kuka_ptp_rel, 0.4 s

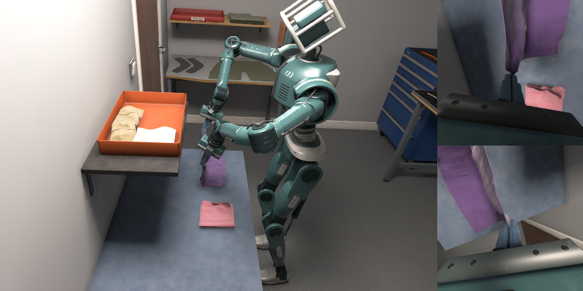R joints 96 30 -126 110 -121 49 6, 463 -101 169, 35 12 -93, 94 -5 34, 2. L joints 84 47 -111 113 -125 57 149, 462 173 168, 35 -10 -93, -88 32 -36, 2. Torso joints 492. Base. Camera 463 1308 1028, -5 -83 -56, -100 2 6

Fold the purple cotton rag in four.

R: PTP_REL {A1 -4.08, A2 -3.19, A3 0.09, A4 -10.32, A5 1.51, A6 -4.07, A7 -5.10}
R: GRIP(0.1)
L: PTP_REL {A1 -3.41, A2 -4.32, A3 0.68, A4 -10.25, A5 0.83, A6 -4.18, A7 -3.67}
L: GRIP(0.0)
